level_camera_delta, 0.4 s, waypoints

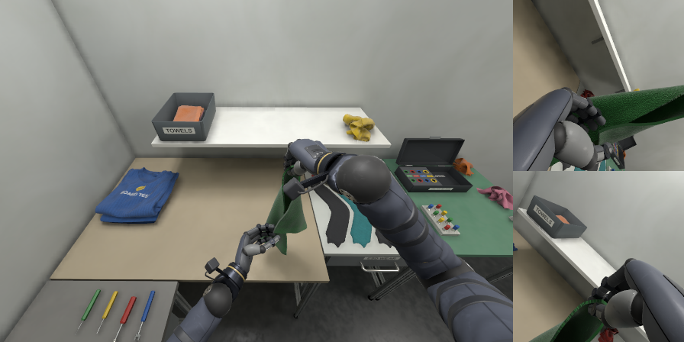R 87 343 375, -15 90 41, -30 -44 85, 0, tips 15 41 125, 22 52 126, 2 49 127, -12 47 121, -28 49 109. L 50 538 304, 93 -17 34, 29 -24 -93, 26, tips 15 -27 125, 21 -67 125, 4 -67 125, -12 -68 122, -27 -70 109. Base. Head 0 43. Camera 856, 0 68 73, 100 0 0

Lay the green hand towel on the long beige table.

R500499500500500500501t505536481i498480491m504488493r500500500l500500500 L522495508500500500501t500501500i500500501m500500500r500500500l500500500 B500500500 E501500
